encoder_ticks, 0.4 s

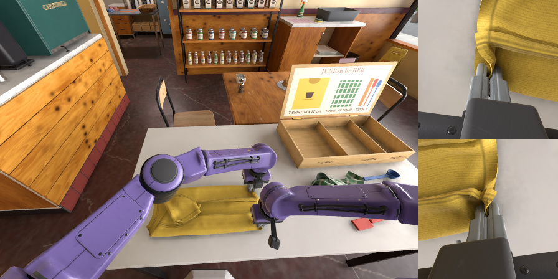R joints 96 60 57 137 -88 -81 100, 326 -186 16, 3 0 -100, 6 -100 0, 4. L joints 86 -23 67 48 -51 -85 -84, 463 -178 16, -2 -1 -100, -6 100 0, 6. Torso joints 695. Base. Head 0 46. Camera 129 1 653, 70 0 -72, 0 -100 0
3145,2733,2692,3608,1050,1124,3188,4,3032,1791,2806,2589,1470,1076,1095,6,695,0,0,2048,2048,2569

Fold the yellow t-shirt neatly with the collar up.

3170,2715,2674,3615,1076,1007,3263,0,3023,1810,2838,2603,1444,1166,1047,7,697,0,0,2048,2048,2569
